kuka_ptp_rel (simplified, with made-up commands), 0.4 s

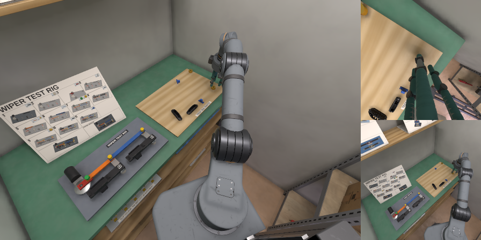R joints 35 -7 62 43 -18 74 -63, 693 -345 69, 20 -6 -98, 22 -97 10, 42. Torso joints 746. Camera 10 143 733, 57 -21 -79, -35 -94 0

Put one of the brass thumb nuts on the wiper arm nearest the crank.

PTP_REL {A1 -0.15, A2 0.08, A3 0.89, A4 -0.39, A5 0.20, A6 -0.60, A7 0.26}
